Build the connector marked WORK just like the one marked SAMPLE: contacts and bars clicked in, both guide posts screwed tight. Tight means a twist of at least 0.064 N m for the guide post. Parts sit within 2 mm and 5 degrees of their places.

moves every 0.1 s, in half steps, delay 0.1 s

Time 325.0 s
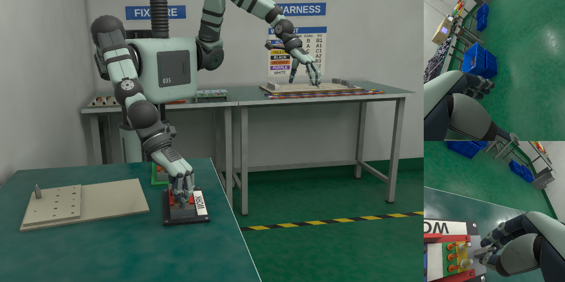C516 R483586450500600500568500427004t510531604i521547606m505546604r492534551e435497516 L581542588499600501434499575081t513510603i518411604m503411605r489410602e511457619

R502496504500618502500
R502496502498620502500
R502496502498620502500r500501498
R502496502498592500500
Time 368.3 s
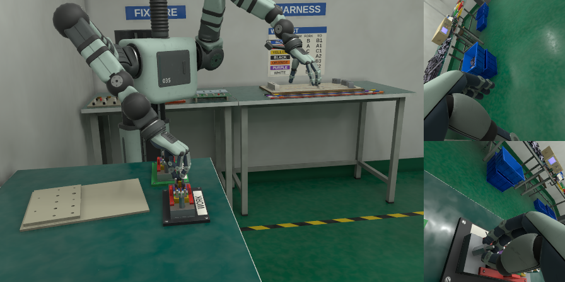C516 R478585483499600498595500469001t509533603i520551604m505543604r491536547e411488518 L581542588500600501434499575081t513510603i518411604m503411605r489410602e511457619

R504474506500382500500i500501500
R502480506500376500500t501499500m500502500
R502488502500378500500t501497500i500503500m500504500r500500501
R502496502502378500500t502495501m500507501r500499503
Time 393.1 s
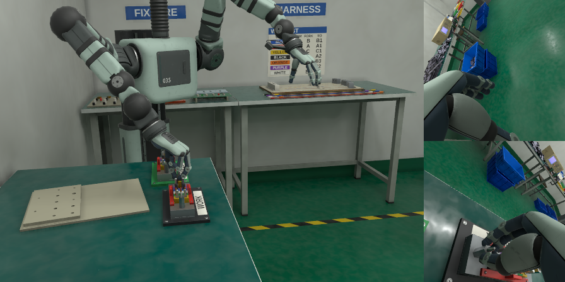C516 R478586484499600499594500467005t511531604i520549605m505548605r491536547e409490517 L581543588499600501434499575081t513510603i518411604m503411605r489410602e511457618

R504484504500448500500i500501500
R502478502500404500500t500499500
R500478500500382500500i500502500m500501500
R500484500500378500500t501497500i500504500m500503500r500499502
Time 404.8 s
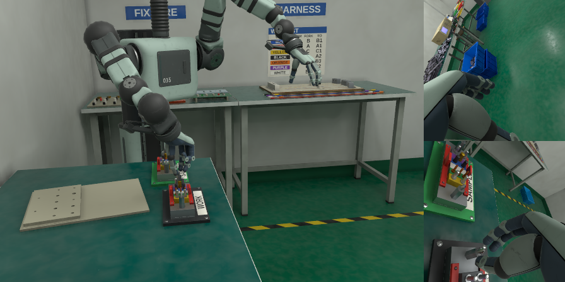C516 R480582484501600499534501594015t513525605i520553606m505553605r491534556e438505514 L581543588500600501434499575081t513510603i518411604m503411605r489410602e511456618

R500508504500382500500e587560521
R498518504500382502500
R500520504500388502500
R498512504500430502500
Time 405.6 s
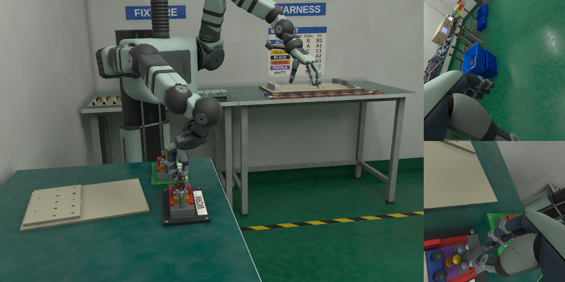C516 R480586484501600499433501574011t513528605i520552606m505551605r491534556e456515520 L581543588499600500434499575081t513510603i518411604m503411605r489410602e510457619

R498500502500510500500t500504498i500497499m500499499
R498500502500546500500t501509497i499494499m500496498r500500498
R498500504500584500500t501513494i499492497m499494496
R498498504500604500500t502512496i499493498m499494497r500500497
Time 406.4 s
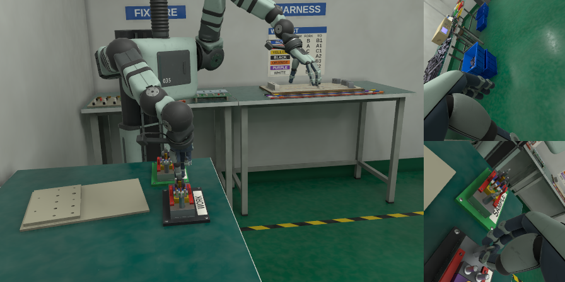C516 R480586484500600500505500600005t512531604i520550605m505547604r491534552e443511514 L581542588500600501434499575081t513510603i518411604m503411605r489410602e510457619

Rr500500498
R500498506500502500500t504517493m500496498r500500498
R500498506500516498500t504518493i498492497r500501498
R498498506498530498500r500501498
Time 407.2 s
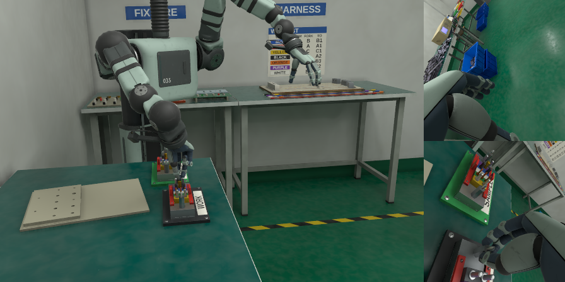C516 R479586484500600499533501594004t512531604i520549605m505547604r491535548e437506513 L581543588499600501434499575081t513510603i518411604m503411605r489410602e510457619

R500498506500536500500t505518492r500501499
R500498506500536500500
R502498506500538500500
R502498506500538500500
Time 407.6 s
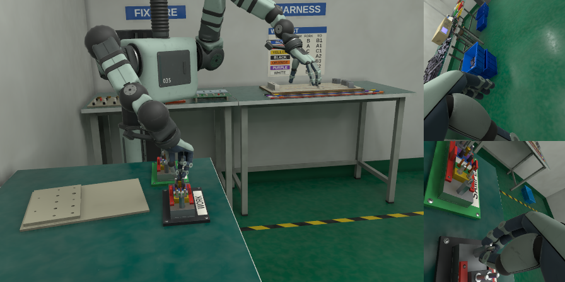C516 R479586483500600499557501582004t512531604i520549605m505547604r491536547e430502513 L581542588499600501434499575081t513510603i518411604m503411605r489410602e510457619

R502498506498536500500
R502498506498536500500
R502498506500536498500
R502498506500536498500
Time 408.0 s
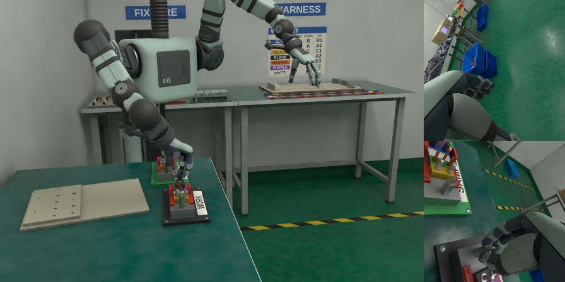C516 R479586483500600499578501563004t512531604i520549605m505547604r491536547e424499513 L581542588499600501434499575081t513510603i518411604m503411605r489410602e511457619

R502498506500536500500
R502498506500538500500
R502498506498538500500e470494502
R502498506498538500500
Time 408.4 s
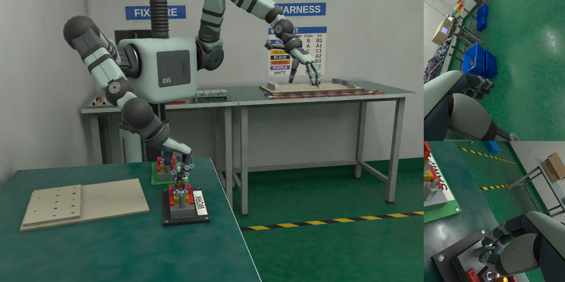C516 R479586483500600499593500536004t512531604i520549605m505546604r491536547e415496514 L581542588499600501434499575081t513510603i518411604m503411605r489410602e511457619

R502498506500536500500
R504498506500536500500
R504498506500538500500
R504498506500538500500i498491496m500497499
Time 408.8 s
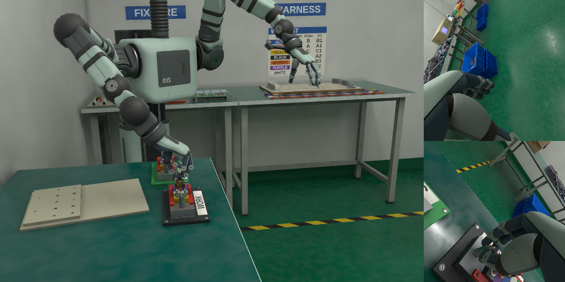C516 R478586484500600499599500512004t512531604i520549605m505546604r491536547e411495515 L581542588499600501434499575081t513510603i518411604m503411605r489410602e511457618

R504498504500536500500
R504498504500536500500
R504498504498538500500
R504498504498536500500
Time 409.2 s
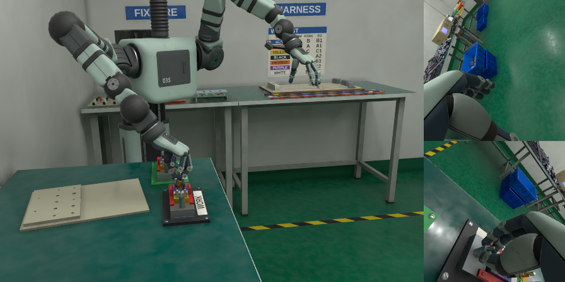C516 R478586484500600499599500485004t512531604i521549605m505546604r491536547e408493516 L581542588499600501434499575081t513510603i518411604m503411605r489410602e511457618

R504498504500522500500t506519492
hold
hold
R504498506
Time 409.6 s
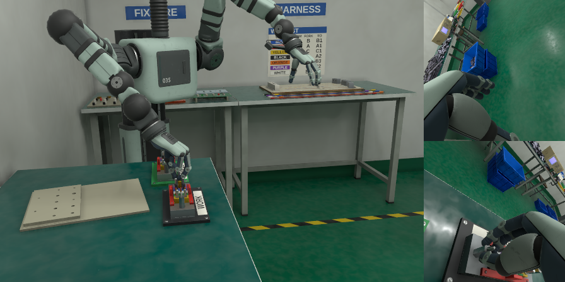C516 R478586484499600499595500468004t512531604i521549605m505547604r491536547e407492516 L581542588499600501434499575081t513510603i518411604m503411605r489410602e511457618

R504498508t505514495i498493498m500498500
R504494508t502505499i499498500m500499500
R504490508t500499500i500501500m500501500
R504484508
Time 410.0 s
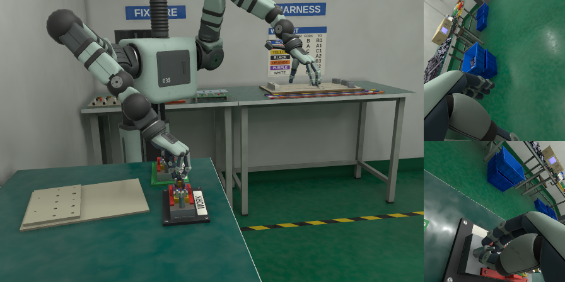C516 R478586484499600499595500467005t512531604i521549605m505547605r491536547e407492516 L581543588500600501434499575081t513510603i518411604m503411605r489410602e511457618

R504476508t500501499i500499499m500499499
R502478504500500500500m500498499
R500486498498502500500t500498500i500502500m500501500r500500501
R498492496t500495501i500504501m500505501r500499504
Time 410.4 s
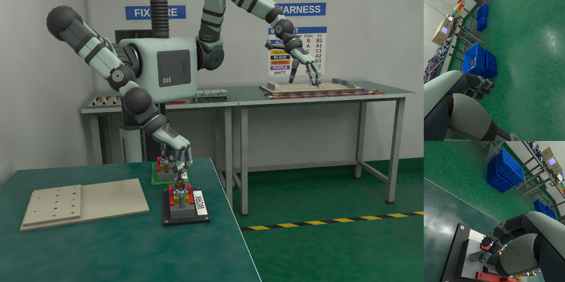C516 R479582484500600499594500467005t512531604i521549604m505547604r491536547e406490518 L581542589499600500434499575081t513510603i518411604m503411605r489410602e511456619

Ri500503501r500499505
R500498502m500504501
Rt501499500i499501500r500499504
Rr500499504
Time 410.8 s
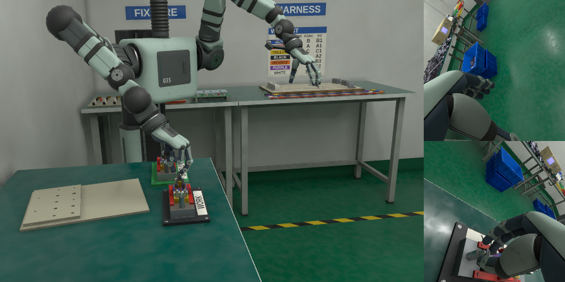C516 R479582484500600499594500467013t512526605i521552605m505552605r491535551e406490518 L581543588499600501434499575081t513510603i518411604m503411605r489410602e511457618

hold
R500498502500476500500
R500500502502434500500
R500500500500402500500
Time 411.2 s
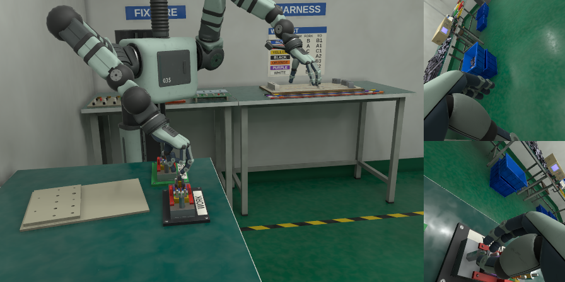C516 R479582484500600499598500479014t513526604i520553605m505553605r492534555e406490518 L581542588499600500434499575081t513510603i518411604m503411605r489410602e511457618

R500498500500390500500
R500498502500388500500
R500498506500386500500
R500498506500386500500
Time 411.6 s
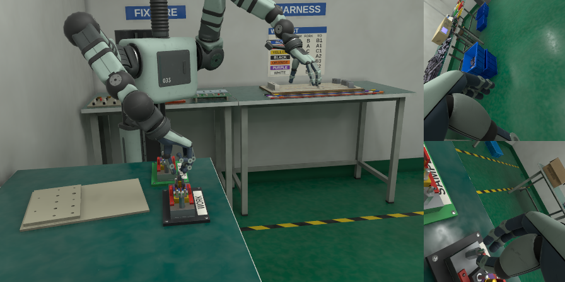C516 R479582483500600498583501555014t513526604i520553605m505553605r492534555e418494515 L581543588499600501434499575081t513510603i518411604m503411605r489410602e511457618

R500496504500388502500
R498500504500390502500
R498506504500390502500
R498514504500388502500e585558519
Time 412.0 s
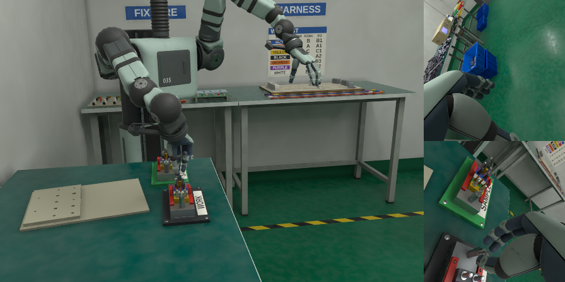C516 R479582484501600498516502599014t513526604i520553605m505553605r492534555e437504514 L581543588499600501434499575081t513510603i518411604m503411605r489410602e510456618

R498520504500388502500e579546526
R500518504500414502500e557534523
R498508504500458500500e524522509
Rt500503500i500497500m500497500
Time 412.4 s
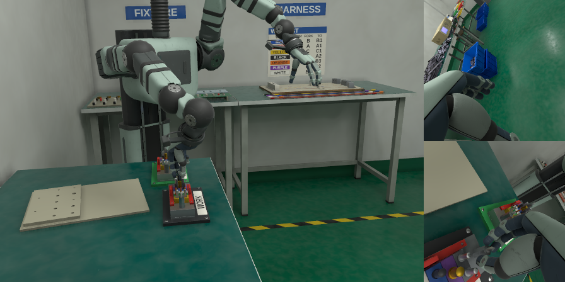C516 R480586484501600498449502586014t513526604i520553605m505553605r492534555e453513518 L581543588499600500434499575081t513510603i518411604m503411605r489410602e510457619

R496498502498502500500t500505500i500495500m500495500
Rm500495500
R500498504500502500500t500503500i500495500
Rt500499500i500495500m500500499
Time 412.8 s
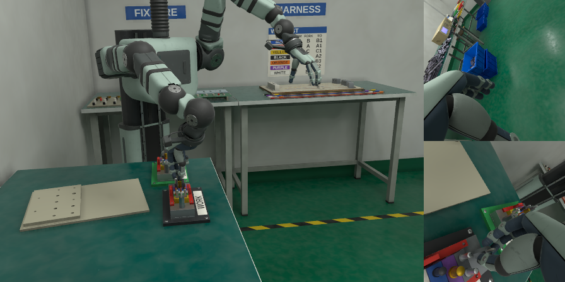C516 R479586484501600498449502586008t513529605i520549606m505550606r492534555e453513519 L581542588499600501434499575081t513510603i518411604m503411605r489410602e510457619

Rt500505498i500498499m500497498
Rt501512496i499496498m500494497r500500499
Rt501513496r500500497
Ri499495498
hold
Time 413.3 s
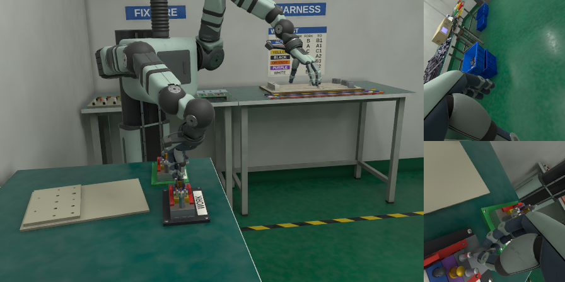C516 R479586484501600498449502586006t513530604i520548605m505549605r492534554e453514519 L581543588499600501434499575081t513510603i518411604m503411605r489410602e510457619

Rr500500498
R496498506r500500498
hold
Rr500500498
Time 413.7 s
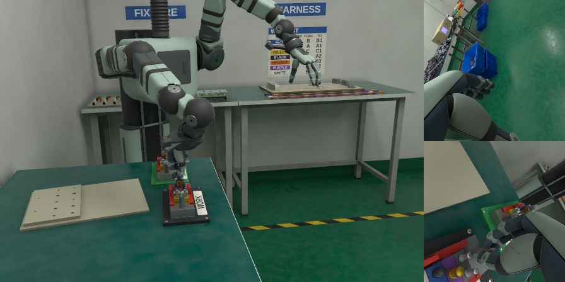C516 R479586484501600498449502586006t513530604i520547605m505549605r492534551e453513519 L581543588499600501434499575081t513510603i518411604m503411605r489410602e510457619

Rt500513495m500494498r500501498
Rt501514495i499495498
R498498504500504500500t501517493i498493497m499492496r500501498
R498498504500518500500t501518493
R498498504500534500500r500501499
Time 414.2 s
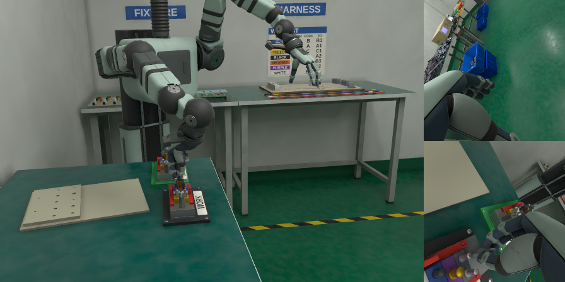C516 R479586484501600498451502587005t513530604i520547605m505548605r492535548e453513518 L581543588499600501434499575081t513510603i518411604m503411605r489410602e510456619

R498498504500540500500t501518493r500501499
R498498504500540500500
R500498506500538500500
R500498506500538500500
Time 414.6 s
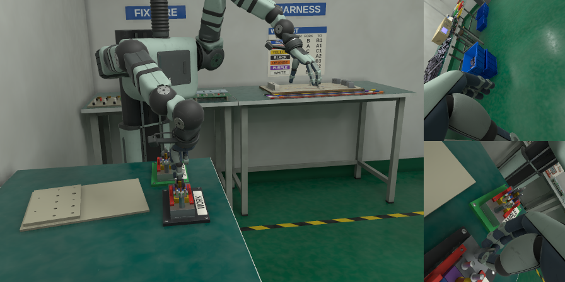C516 R479586484501600499478502598005t513530604i519547605m505548605r491536547e449512516 L581542588499600501434499575081t513510603i518411604m503411605r489410602e510456619

R500498504500538500500
R500498504498538498500
R500498504498538498500
R500498504500538500500
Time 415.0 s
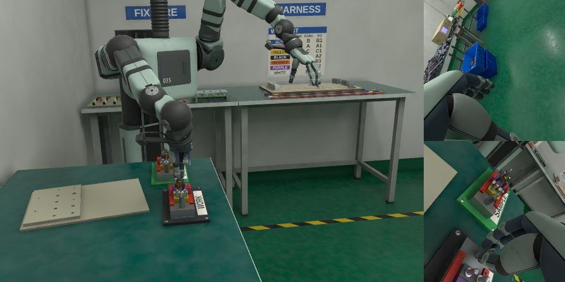C516 R479586484501600498506502600005t513530604i519547605m505548605r491536547e443509515 L581542588499600501434499575081t513510603i518411604m503411605r489410602e510457619

R500498504502538500500
R500498504500538500500
R500498504500538500500
R502496504500538500500
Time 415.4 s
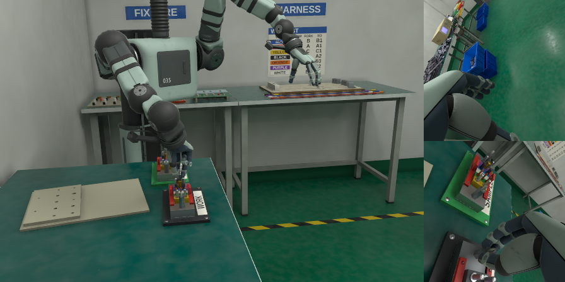C516 R479586484500600498533501594005t512530604i519547605m505549605r491536547e437506513 L581543588499600501434499575081t513510603i518411604m503411605r489410602e510457619

R502498504500538500500
R502498504500538498500
R502498504500538498500
R502496504500538500500
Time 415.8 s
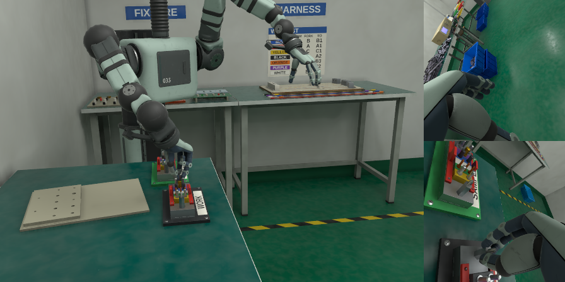C516 R479586484501600499558500581004t510531604i519546604m505549605r491536547e430502513 L581542588499600501434499575081t513510603i518411604m503411605r489410602e510457619

R502496504498538500500t506518493m500491496
R502498504498538500500
R502498502500538500500
R502498502500538500500
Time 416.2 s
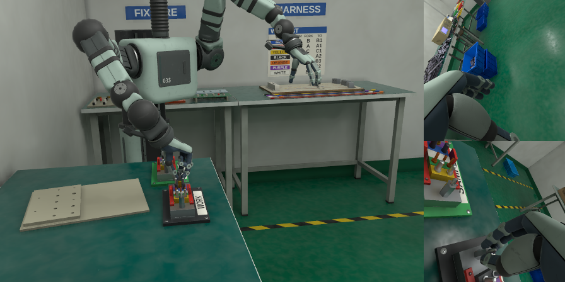C516 R479586484500600499581501559004t509531604i519545604m505549605r491536547e422498513 L581542588499600501434499575081t513510603i518411604m503411605r489410602e511457619

R502498502498538500500e464494502
R502498502498538500500t509518493i499496499m499490496
R502498502500528500500
R502496502500518500500
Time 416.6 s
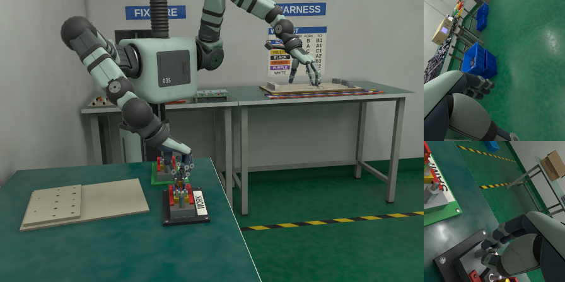C516 R478586484500600499592501539003t508531603i519545604m505549605r491536547e416497514 L581542588499600501434499575081t513510603i518411604m503411605r489410602e511457618

R502498502500514500500
R502498502498514500500t511518493i499496498m500490495
R502496502498512500500
R502498502500512500500
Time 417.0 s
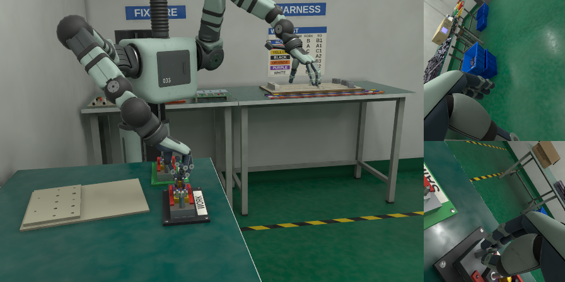C516 R478586484500600499596501528002t508532603i520544604m505549605r491536547e413496514 L581542588499600501434499575081t513510603i518411604m503411605r489410602e511457618

R502498502500514500500t512518493
R502496502498514500500
R502496502498512500500t513518493
R500498502500498500500
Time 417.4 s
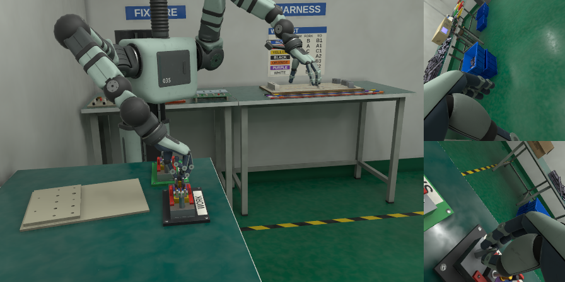C516 R478586484500600499598500519002t508532604i520544604m505549605r491536547e411495515 L581542588499600501434499575081t513510603i518411604m503411605r489410602e511457619

R500498502500494500500
hold
hold
hold
R504498502500512500500
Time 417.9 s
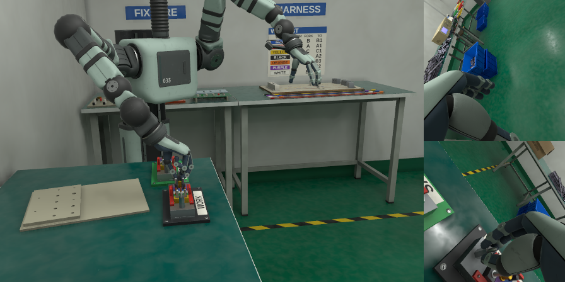C516 R478586484500600499598500521002t509532604i520545604m505549606r491536547e412496514 L581542588499600501434499575081t513510603i518411604m503411605r489410602e511457619

R504498502500524500500
R504496500500530500500
R504496500498528500500
R504496500498528500500t513518492i498495498m499488494
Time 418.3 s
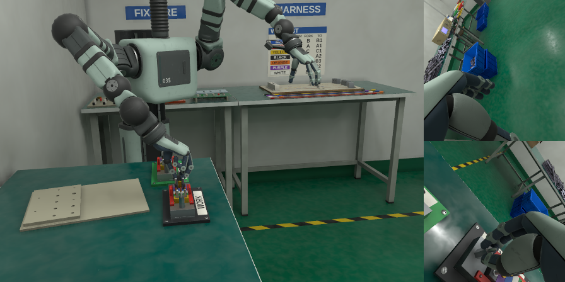C516 R478586484500600499600500508002t508532604i520544604m505549605r491536547e410495515 L581542588500600501434499575081t513510603i518411604m503411605r489410602e511457618

R502498502500490500500
hold
hold
hold
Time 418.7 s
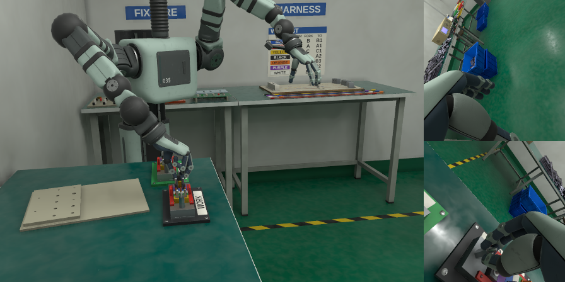C516 R478586484500600499600500508002t508532603i520544604m504549605r491536547e410495515 L581542588499600501434499575081t513510603i518411604m503411605r489410602e511457618

hold
R500498504
R500498506t511514495i499497498m500492496
R502494506t504505499i500499500m500497499
R502490506t500499500i500501500m500501500
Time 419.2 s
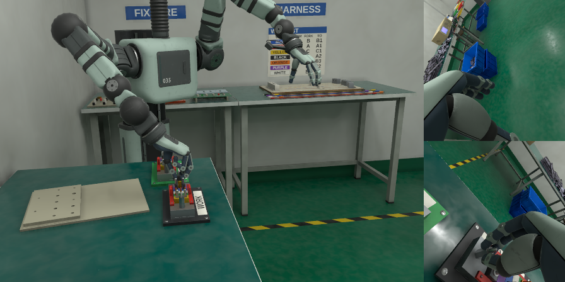C516 R478586484500600499600500508002t508532603i520544604m504549605r491536547e410495515 L581543588499600501434499575081t513510603i518411604m503411605r489410602e511457618

R502482506
R502476504t501501500i499500500m500499500
R500478500500502500500t501502500i499500500
R500484494500504500500t502498500i500503500m500502500r500499502
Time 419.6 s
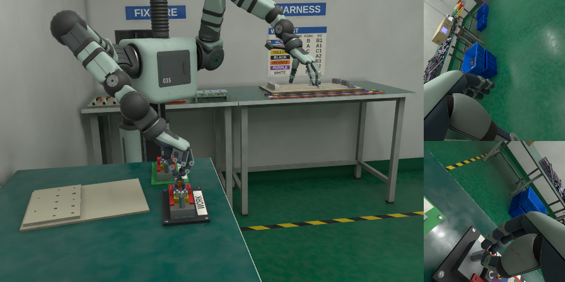C516 R479583485500600499600500508004t508531604i519545604m504549606r491536547e409493516 L581542588499600500434499575081t513510603i518411604m503411605r489410602e511457619

Rt502496500i501506500m500504499r500499503
Rt503496501i501506501r500498505
Rt503497501i500505501m501502500r500499505
Ri500503501r500499504
